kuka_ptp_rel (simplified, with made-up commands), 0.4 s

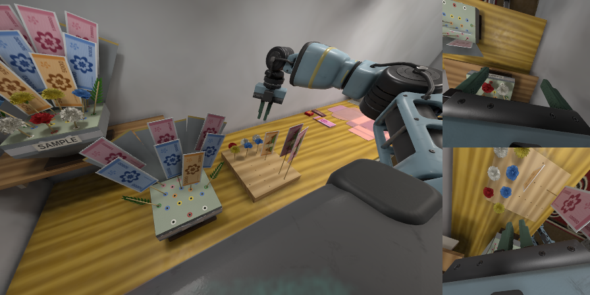R joints 119 56 -108 74 -72 91 66, 507 -430 341, 0 12 -99, -77 -64 -8, 14. L joints 138 35 -107 53 -68 115 -162, 500 359 571, 0 1 -100, 1 100 1, 110. Torso joints 517. Base. Head -26 41. Camera 87 -37 650, 68 -33 -66, -43 -90 0

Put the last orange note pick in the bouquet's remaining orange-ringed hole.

R: PTP_REL {A1 -1.62, A2 1.22, A3 -2.61, A4 -2.65, A5 -3.60, A6 -2.06, A7 24.14}
